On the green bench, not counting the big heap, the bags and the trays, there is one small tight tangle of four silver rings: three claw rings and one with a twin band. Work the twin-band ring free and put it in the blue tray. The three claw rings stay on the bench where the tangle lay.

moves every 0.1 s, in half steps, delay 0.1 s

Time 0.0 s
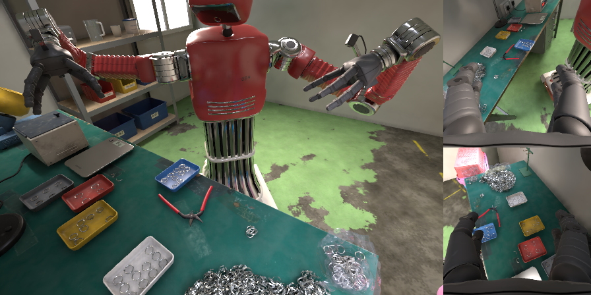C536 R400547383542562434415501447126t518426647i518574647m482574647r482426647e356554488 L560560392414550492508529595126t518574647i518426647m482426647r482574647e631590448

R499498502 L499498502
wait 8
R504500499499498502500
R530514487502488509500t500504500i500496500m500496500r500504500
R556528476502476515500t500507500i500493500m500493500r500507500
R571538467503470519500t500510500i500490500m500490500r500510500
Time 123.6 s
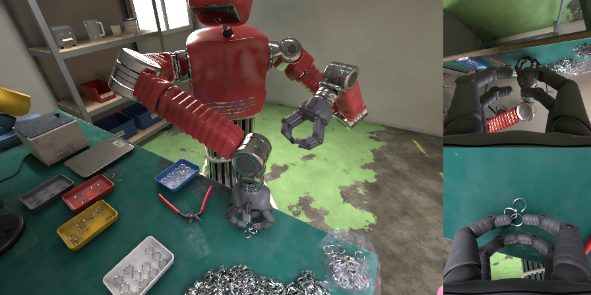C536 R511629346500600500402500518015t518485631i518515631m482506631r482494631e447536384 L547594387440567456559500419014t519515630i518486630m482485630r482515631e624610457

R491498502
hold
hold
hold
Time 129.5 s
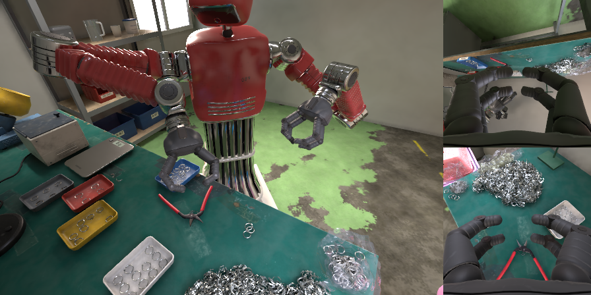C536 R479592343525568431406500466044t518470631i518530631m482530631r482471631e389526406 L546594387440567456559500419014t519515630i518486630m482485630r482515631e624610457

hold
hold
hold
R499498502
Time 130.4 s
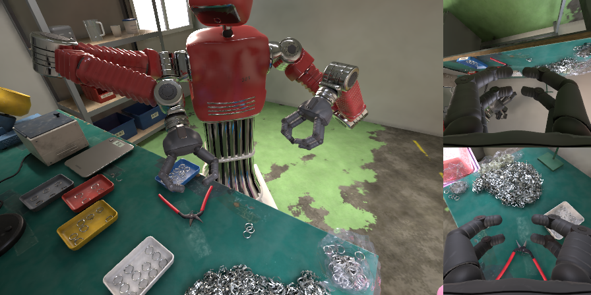C536 R479592343525568431406499466044t518470631i518530631m482530631r482471631e389526406 L547594387440567456559500419014t519515630i518486630m482485630r482515631e624610457

done
